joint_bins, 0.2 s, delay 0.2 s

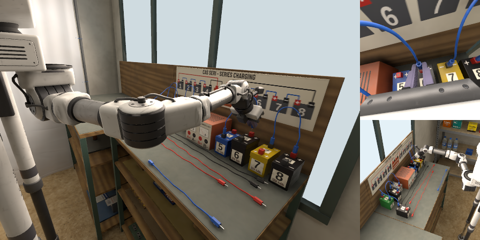R joints 72 90 -84 82 82 -51 11, 900 -302 166, 71 2 -70, 2 -100 -1, 13. Torso joints 658. Base. Camera 236 -636 410, 59 74 -33, 79 -61 4

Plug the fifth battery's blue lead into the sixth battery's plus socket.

128 130 126 128 130 129 128 1 123 128 128 128
